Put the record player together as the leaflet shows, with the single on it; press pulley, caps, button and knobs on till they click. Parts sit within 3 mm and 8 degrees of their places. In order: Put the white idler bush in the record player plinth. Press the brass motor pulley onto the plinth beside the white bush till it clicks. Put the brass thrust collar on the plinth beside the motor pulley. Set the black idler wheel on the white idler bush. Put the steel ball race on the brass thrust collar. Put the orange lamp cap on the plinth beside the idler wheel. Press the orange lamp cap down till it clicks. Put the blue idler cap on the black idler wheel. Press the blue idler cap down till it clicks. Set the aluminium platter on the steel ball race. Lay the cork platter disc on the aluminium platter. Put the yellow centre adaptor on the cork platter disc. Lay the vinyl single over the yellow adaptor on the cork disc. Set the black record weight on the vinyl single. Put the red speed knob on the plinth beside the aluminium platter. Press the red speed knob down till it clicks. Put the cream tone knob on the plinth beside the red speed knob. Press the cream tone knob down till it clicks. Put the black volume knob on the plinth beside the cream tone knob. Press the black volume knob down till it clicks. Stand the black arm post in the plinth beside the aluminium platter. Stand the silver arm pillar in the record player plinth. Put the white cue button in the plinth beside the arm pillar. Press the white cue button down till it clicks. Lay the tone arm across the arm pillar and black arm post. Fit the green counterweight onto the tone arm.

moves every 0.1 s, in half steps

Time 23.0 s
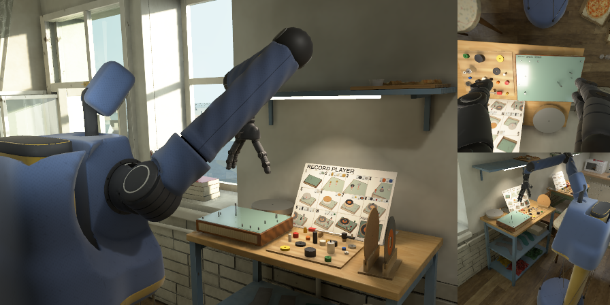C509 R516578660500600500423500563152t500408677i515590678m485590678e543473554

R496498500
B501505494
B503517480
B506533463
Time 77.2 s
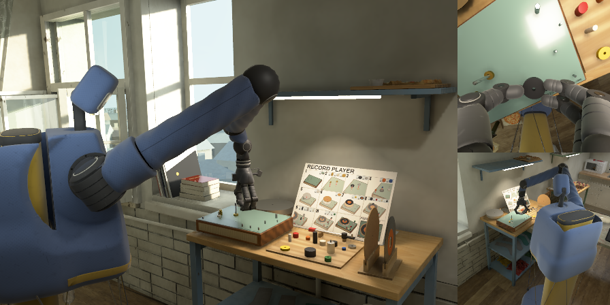C509 R509624671500600499538499407031t500471659i515526660m485524660e521497568

R395498568502468500500e482494575
R395498566500468502500e480496578
R397502564500470502500e478500580
R406512559500470502500e478504578
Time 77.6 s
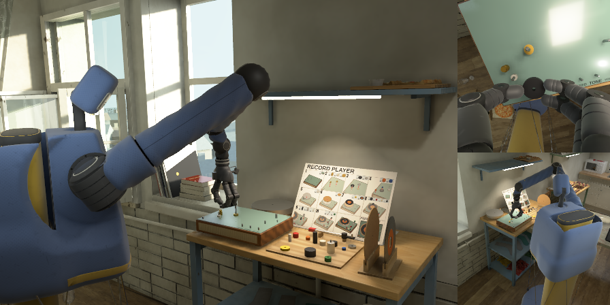C509 R487625684500600500558499419031t500471659i515526660m485524660e515495585

R425524547502476500500
R455534528502488500500
R479530512t500508496i500493497m500494497
Rt500507497i500494498m500495498
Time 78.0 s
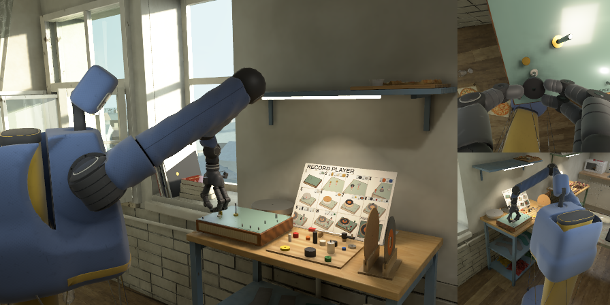C509 R479631689500600500565500424031t500471659i515526660m485524660e513498596

hold
hold
R496498502
hold
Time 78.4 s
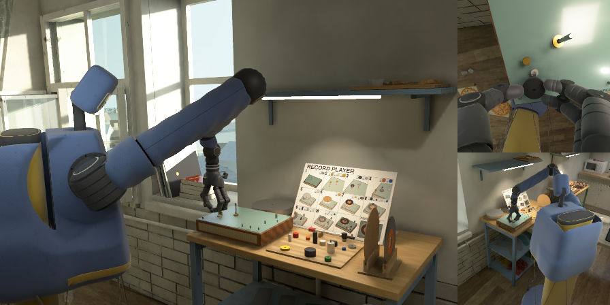C509 R479631689500600500564500424031t500471659i515526661m485524660e514498596

hold
R498500502
hold
hold
R498498500
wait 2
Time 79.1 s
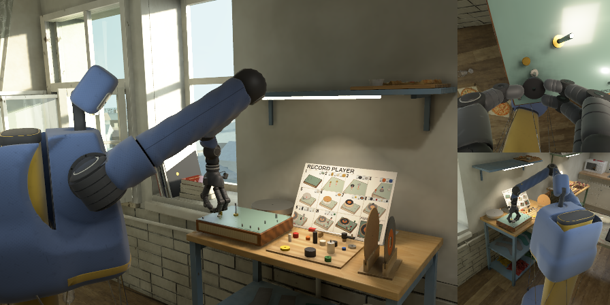C509 R479631689500600500564500423031t500471659i515526661m485524660e514499596

R502498504
R505500507
R505500509
R505500509
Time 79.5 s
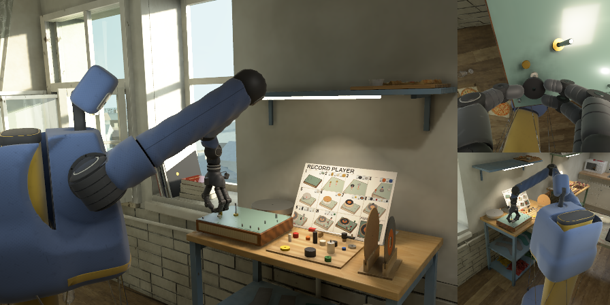C509 R481631691500600500564500424031t500471659i515526661m485524660e514499596

R507500509
R507500509
R507500509
R505498509
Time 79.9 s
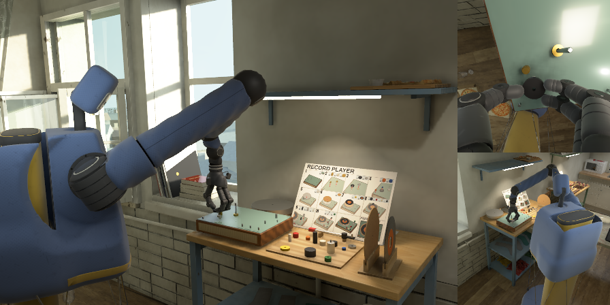C509 R483632692500600500564500424031t500471659i515526661m485524660e514500597

R503500506
R502502502
R498504500
R498504502
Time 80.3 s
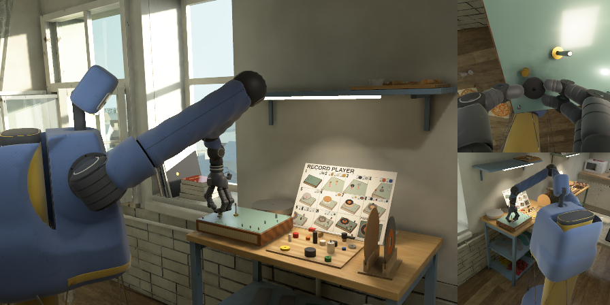C509 R483633693500600500564500424031t500471659i515526661m485524660e514500597

R496506502
R496510502
R496510500
R498510500
